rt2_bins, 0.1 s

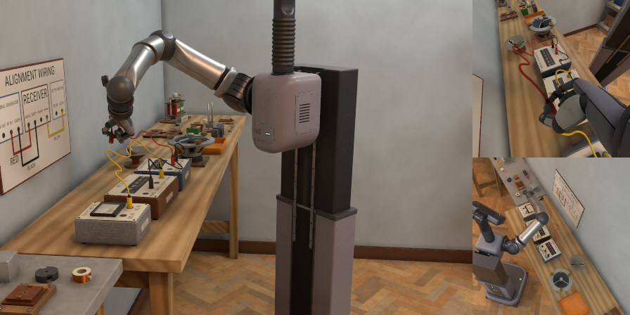R 466 -272 1079, 37 -66 -66, -88 -3 -47, 2, tips 16 28 90, 16 49 92, 6 38 53, -8 37 47. Base. Camera 1118 1075 1418, -62 -74 -26, -77 64 0

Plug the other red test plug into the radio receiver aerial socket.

0 123 141 124 114 135 142 255 128 130 127 128 127 127 128 128 128 128 128 128 128 128 128
